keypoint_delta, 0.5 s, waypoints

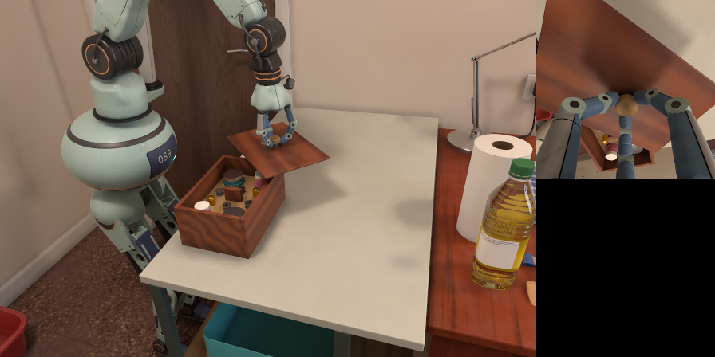R -15 463 953, 2 100 0, 44 -1 -90, 23, tips 0 -18 146, 18 10 146, -17 10 146. Base. Camera 1426, -3 52 85, 100 7 0

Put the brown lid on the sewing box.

R413502423523500486476500508t500519490i475485484m525486484 B500500500
